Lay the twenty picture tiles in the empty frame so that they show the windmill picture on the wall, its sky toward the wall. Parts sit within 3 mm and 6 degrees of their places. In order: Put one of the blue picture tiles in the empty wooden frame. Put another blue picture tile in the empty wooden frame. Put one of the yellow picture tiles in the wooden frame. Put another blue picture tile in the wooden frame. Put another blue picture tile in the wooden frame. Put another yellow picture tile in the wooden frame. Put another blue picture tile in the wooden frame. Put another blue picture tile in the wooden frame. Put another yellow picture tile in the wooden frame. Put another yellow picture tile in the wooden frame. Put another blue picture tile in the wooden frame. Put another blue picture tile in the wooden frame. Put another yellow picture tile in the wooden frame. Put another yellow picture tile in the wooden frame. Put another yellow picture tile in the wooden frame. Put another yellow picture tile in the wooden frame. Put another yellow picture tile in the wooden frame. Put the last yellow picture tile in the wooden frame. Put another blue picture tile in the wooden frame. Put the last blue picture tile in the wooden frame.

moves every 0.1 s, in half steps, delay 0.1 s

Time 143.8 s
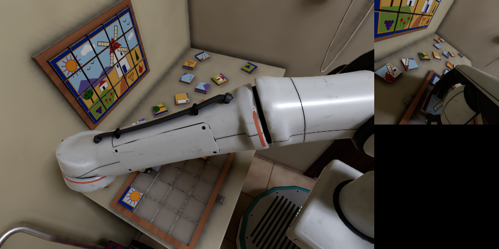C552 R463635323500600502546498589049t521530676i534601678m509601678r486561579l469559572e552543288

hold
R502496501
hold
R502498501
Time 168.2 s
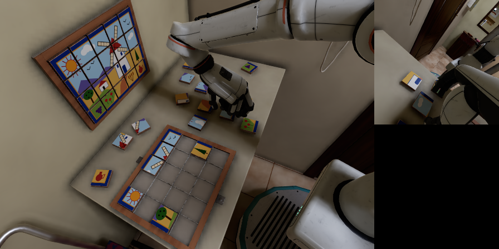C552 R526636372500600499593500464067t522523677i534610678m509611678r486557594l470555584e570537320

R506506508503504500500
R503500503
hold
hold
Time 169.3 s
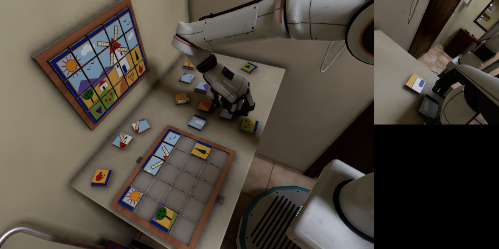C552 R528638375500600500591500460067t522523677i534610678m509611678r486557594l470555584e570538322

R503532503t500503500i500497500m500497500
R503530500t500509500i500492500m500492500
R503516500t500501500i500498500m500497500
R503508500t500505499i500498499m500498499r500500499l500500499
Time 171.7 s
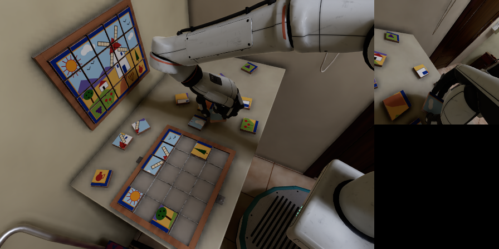C552 R515633364500600500600500507050t521532676i533603678m509603677r485561579l469560572e568535311

R467498468500464503500
R466498469499462502500
R467496470500462500500
R469496469500464500500
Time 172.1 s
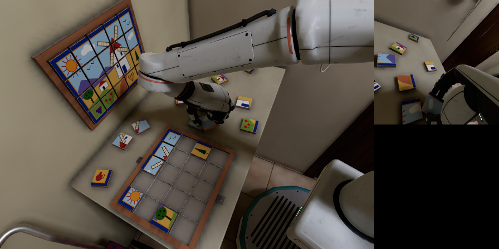C552 R508633358500600500595500532050t521532676i533603678m509603677r485561579l469560572e567534305

R467496468500462503500
R467498468500462503500
R469498469500462500500
R467496470500462500500
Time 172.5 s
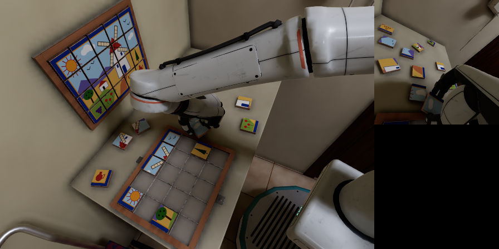C552 R499633351500600500580500561050t521532676i533603678m509603677r485561579l469560572e568532300

R467496468500462503500
R469498469500464503500
R472504471499468502500
R477508478499472502500
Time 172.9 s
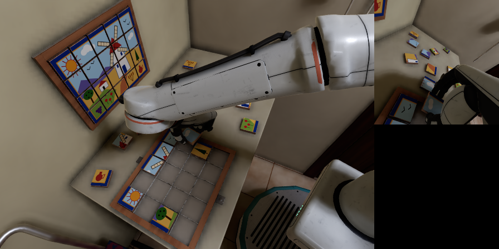C552 R492633344500600500559500581050t521532676i533603678m509603677r485561579l469560572e569531296

R484508484500480503500
R492506491500488503500
hold
hold
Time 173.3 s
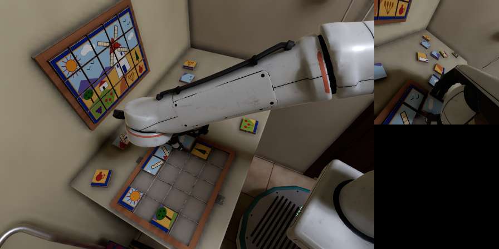C552 R488636341500600500548500588050t521532676i533603678m509603677r485561579l469560572e570530294

hold
R503498500
R501500498
R500510497507500498500
R501520496514498499500t501512498i500494499m499495499
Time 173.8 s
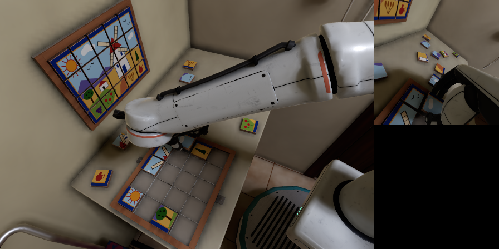C552 R488636341500600500548500588050t521532676i533603678m509603677r485561579l469560572e570530294

R501520496511498499500t500504500i500498500m500498500
R501514498507500498500t500499500i500501500m500501500
Rt500499500
R503502500t500499500i500502500m500502500
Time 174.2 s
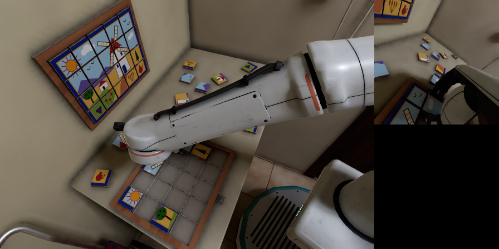C552 R487640341501600507547493588051t521531676i534603678m509604678r485561579l469560572e567532293

R503498500t500498500i500502500m500502500
hold
Rt500498500r500497504l501498504
Rt500498500r501496505l500499505
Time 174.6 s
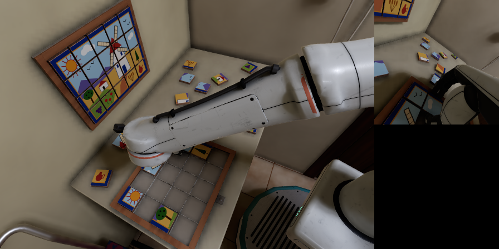C552 R487640341502600508547492588055t521529676i534606678m509606678r485561579l469560572e566532292

Rr501497510l500498505
Rl500498507
Rt500499500r500499505l501498506
R503498503r500500503l501499503
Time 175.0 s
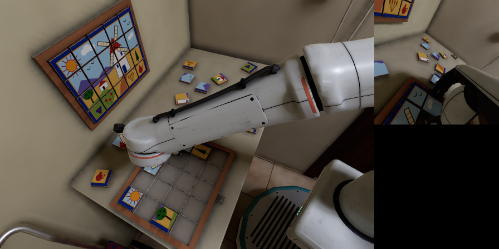C552 R487640341502600508547492588058t521527676i534606678m509607678r486557589l469557578e566532292

Rr500500503l501500502
Rl501500502
Rr500500502
Rl500499501
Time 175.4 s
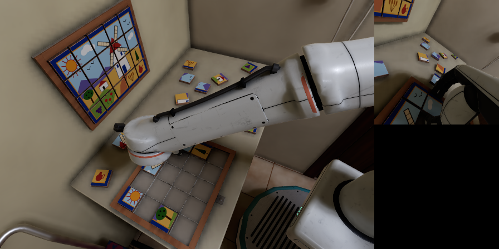C552 R488640341502600508547492588058t521527676i534606678m509607678r486557593l470556583e566532293

R503488500499500502500t500496500i500504500m500504500l500499501
R504470501495500503500
R506464508492500504500
R510474519491502505500
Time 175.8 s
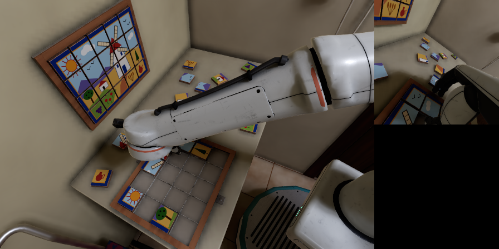C552 R488636341500600506547495588065t521523676i534610678m509610678r486557594l470555585e568531293

R515484536492502504500
R523488550
R529490563498504499500
R534494572498506499500
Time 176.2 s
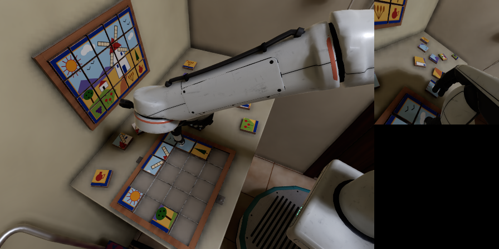C552 R491633350498600501548500587066t521523676i534610678m509611678r486557594l470555585e573529295

R531506570500504497500
R525520557501504498500
R520526542
R514518524
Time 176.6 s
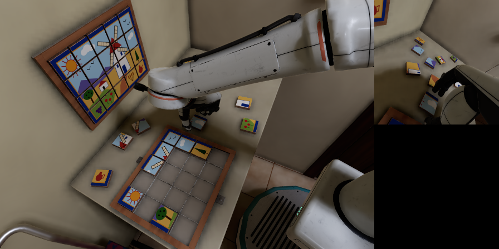C552 R497635362500600500551501586066t521523676i534610678m509611678r486557594l470555585e573529300

R508508512
R505502504500500500500
hold
hold
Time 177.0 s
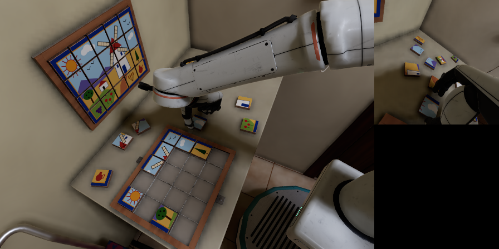C552 R499638366500600499552501586066t521523676i534610678m509611678r486557594l470555585e573530302

R503514500
R503530500t501504500i500497500m500498500
R503530500t501509500i500491500m500492500
R503518500t500501500i500498500m500497500
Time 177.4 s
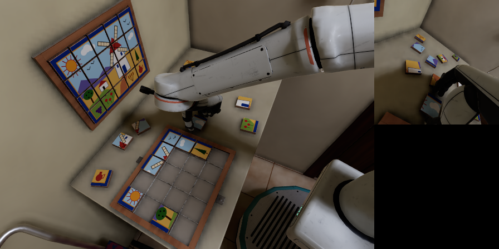C552 R499643366500600499552500586063t521525676i534608678m509609678r486557594l470555585e572530302

Rt500505500i500498500m500498500r499500499l501500499
R501500498t500511498i499496499m499496499r500500496l501501497
Rt501519497i499492499m499492498l501501496
Rr500500496l501501496
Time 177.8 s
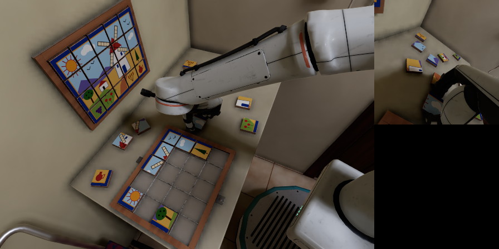C552 R499644366500600500552500586051t521532676i533604678m509605677r486557591l470556583e571531302

R503500500500500500500i499490498m500492498r500500496l501501496
Rt501515497r500500496
R503498500m500492498r500501496l500501497
R503490500r500501496l500500497
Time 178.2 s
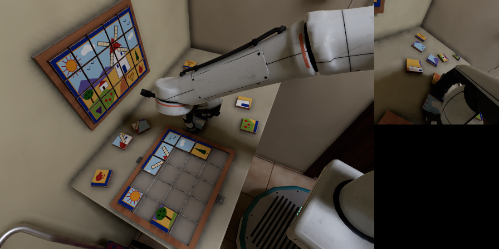C552 R499644366500600500552500586049t522533676i533604678m509604677r486557586l470557578e571531302

R502482501
R502470501r499501496l500501497
R501464498500498500500
R496462492500494500500
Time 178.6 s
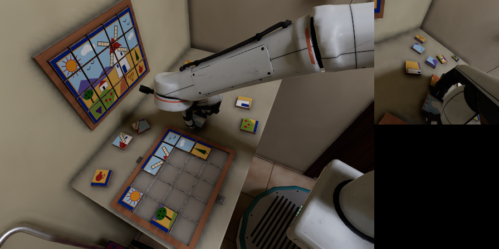C552 R499640366500600500552500586049t521532676i533603678m509604677r486558582l470558574e572530302

R490466484500488500500r500502498l500501498
R483474473500478500500
R478484464500472500500
R470492457500468500500i500491499r499502499
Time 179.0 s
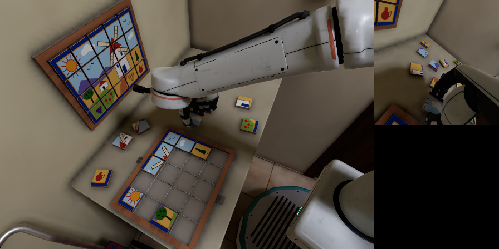C552 R495634362500600500540500592049t521532676i533603678m509604677r486560580l469559572e575528300

R469494453500464500500
R469498453499462502500
R469498453499462502500
R469498453499462502500
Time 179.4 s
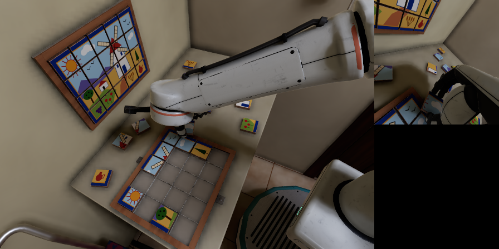C552 R488633352501600500514500599049t521532676i534603678m509604677r485561579l469559572e578526296

R469498453500462503500
R469496453500464503500
R467498452499462502500
R469498453499462502500
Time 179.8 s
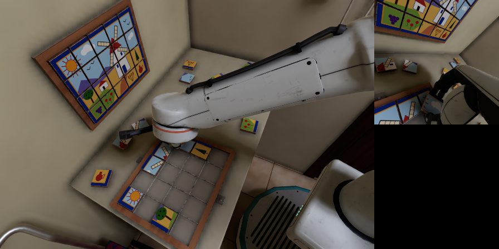C552 R481633343501600501489499599049t521532676i534603678m509604677r485561579l469559572e581525293

R469498453499462502500
R469496453499464502500
R467496455499464502500
R469498453497462503500
